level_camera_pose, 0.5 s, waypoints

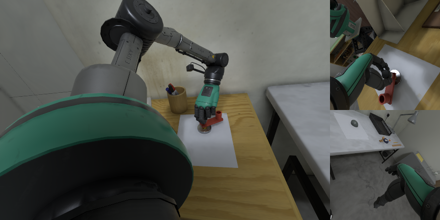R 420 198 -270, 0 100 0, 92 0 39, 96, tips 15 -12 123, 21 106 124, 4 106 125, -13 107 122, -28 104 102. L 75 416 471, 0 100 1, 56 -1 83, 21, tips 18 -25 124, 25 -61 125, 5 -60 124, -10 -42 56, -22 -41 51. Base. Head 67 32. Camera 463, -12 59 80, 98 20 0
R605549183500600500592500539096t500500500i500500500m500500500r500500500l500500500 L519604368500600501556499583021t500500500i500500500m500500500r500500500l500500500 B500500500 E500500

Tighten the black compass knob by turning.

L519605369499600500600501502006t496472491i496517494m501510496r500499499
